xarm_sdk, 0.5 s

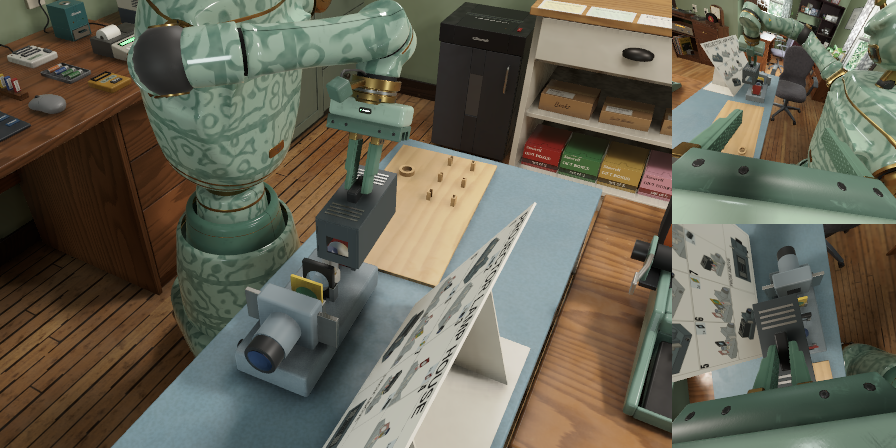R 552 -333 234, 4 -40 -91, -100 -8 -1, 15. L 368 194 356, -1 -95 -30, -100 0 3, 110. Base. Camera 897 -989 737, -40 68 -62, 87 50 -1
right.set_servo_cartesian([551.7, -333.3, 233.9, -179.3, -23.8, -85.9])
right.set_gripper_position(117)
left.set_servo_cartesian([367.8, 193.6, 356.3, 173.9, -72.3, -84.0])
left.set_gripper_position(850)
base.move(0.0, 0.0, 0.0)

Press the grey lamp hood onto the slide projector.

right.set_servo_cartesian([516.9, -375.5, 220.9, -179.6, -23.9, -86.1])
right.set_gripper_position(2)
left.set_servo_cartesian([367.7, 193.6, 356.3, 174.0, -72.3, -84.1])
base.move(0.0, 0.2, 0.0)
